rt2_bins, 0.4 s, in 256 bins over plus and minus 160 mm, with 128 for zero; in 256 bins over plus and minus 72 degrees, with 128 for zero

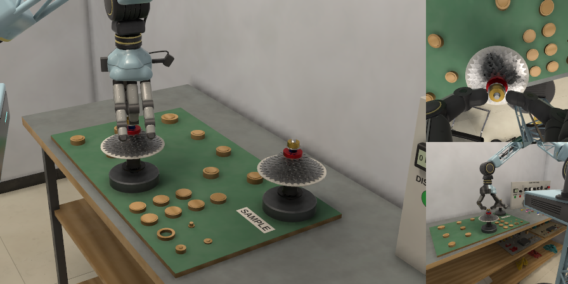R 434 365 182, -1 0 -100, -3 -100 0, 26, tips 0 -26 158, 30 125 157, 0 24 160, -30 123 159. Camera 300 -976 740, 22 88 -42, 97 -24 1

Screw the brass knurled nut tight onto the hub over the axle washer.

0 128 128 128 128 128 128 250 128 132 128 128 128 128 128 127 128 128 128 128
